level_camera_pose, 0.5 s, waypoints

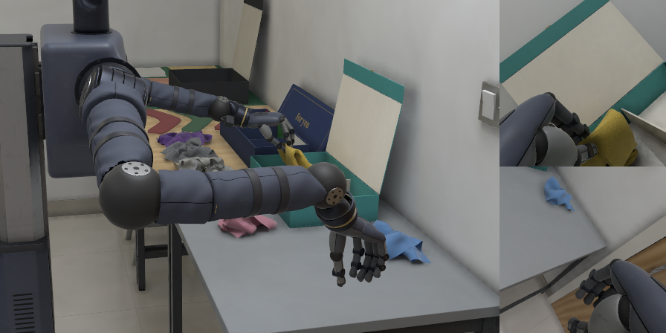R 188 593 1225, 0 100 0, 71 0 71, 26, tips 15 26 124, 21 68 125, 4 67 125, -12 68 122, -28 69 109. L 123 623 2127, 57 82 -1, -82 57 2, 1, tips 18 -36 125, 20 -53 126, 4 -51 126, -13 -47 122, -27 -49 110. Base. Camera 1556, 1 31 95, 100 -2 0
R547648556500600500571500571026t500500500i500500500m500500500r500500500l500500500 L531656782557582499418557502001t500500500i500500500m500500500r500500500l500500500 B500500500

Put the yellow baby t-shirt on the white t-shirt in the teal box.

R547648556500600500571500571027i500501500m500499500l500499500 L527661781557582500418557500000t499479492i499514494m501507496r500499500
